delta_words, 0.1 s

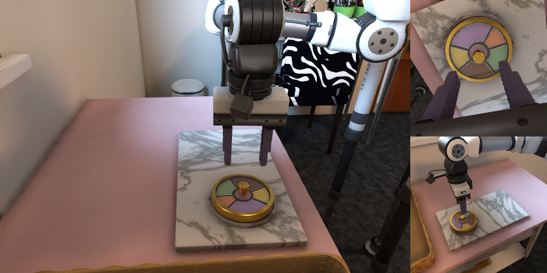R 70 292 423, 1 100 0, -100 1 4, 50. Base. Camera 413, 0 51 86, 100 0 0

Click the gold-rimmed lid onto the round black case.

R up 32 away 1 tipaway 0
